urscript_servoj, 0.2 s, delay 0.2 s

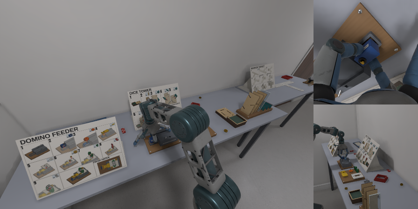R joints -13 -41 29 90 13 62 5, 499 356 58, 7 -8 -99, 79 62 0, 19, tips 0 -19 157, 120 0 141, 0 19 157, -120 0 141. Torso joints 502. Base. Camera 24 188 689, 78 23 -58, 29 -96 0
servoj([-0.2349, -0.7187, 0.5067, 1.5669, 0.2190, 1.0833, 0.0946])
rq_move(225)
set_thumb([0.000, -0.019, 0.157])
set_index([0.120, 0.000, 0.141])
set_middle([0.000, 0.019, 0.157])
set_ring([-0.120, 0.000, 0.141])
set_torso([0.502])
set_base([0.000, 0.000, 0.0000])

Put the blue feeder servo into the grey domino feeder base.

servoj([-0.2142, -0.7181, 0.5036, 1.5912, 0.1531, 1.0529, 0.1309])
rq_move(248)
set_thumb([0.000, -0.005, 0.150])
set_middle([0.000, -0.004, 0.144])
